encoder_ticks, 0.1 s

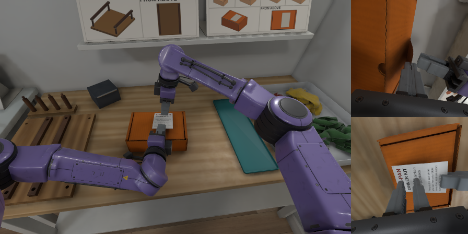R joints 94 13 94 60 -48 -110 -1, 605 -25 951, 0 14 -99, -100 9 1, 18. L joints 90 26 68 122 -151 -100 48, 530 -6 930, 96 -19 -21, 20 -4 98, 0. Torso joints 679. Base. Head -7 46. Camera 130 -8 1396, 69 -9 -72, -12 -99 0
3122,2191,3121,2728,1503,795,2035,18,3072,2345,2827,3432,331,914,2593,0,679,0,0,2048,1969,2568

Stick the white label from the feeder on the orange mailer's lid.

3085,2184,3115,2736,1450,846,2020,18,3062,2342,2818,3430,319,910,2602,0,679,0,0,2048,1967,2568
